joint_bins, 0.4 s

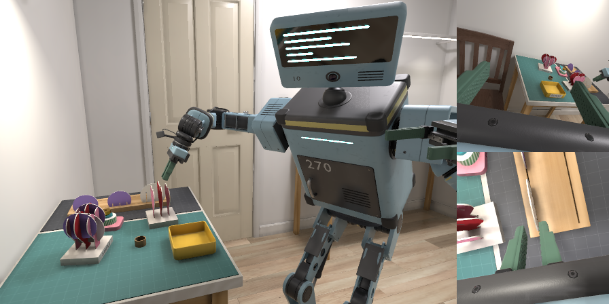R joints -7 94 40 124 -112 76 63, 475 -468 913, 44 -20 -88, -41 -91 0, 18. L joints 36 49 38 144 -87 61 6, 410 286 1117, 74 -67 -7, -66 -74 10, 110. Torso joints 345. Base. Camera 992 419 1205, -67 -71 -20, -72 69 -1

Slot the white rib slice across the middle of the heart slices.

116 127 115 127 110 108 136 41 128 128 128 128 128 128 128 255 128 128 128 128
